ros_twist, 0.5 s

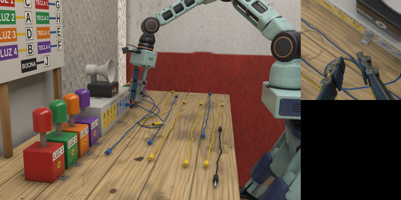R 597 -26 915, 17 19 -97, 73 -69 -1, 30. Base. Camera 353 1323 1205, 13 -97 -22, -99 -14 1

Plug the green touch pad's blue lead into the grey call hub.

twist: {linear: {x: 0.010, y: 0.226, z: -0.004}, angular: {x: 0.01, y: 0.00, z: 0.48}}
gripper: {position: 0.030}
cmd_vel: {linear: {x: 0.000, y: 0.000}, angular: {z: 0.000}}
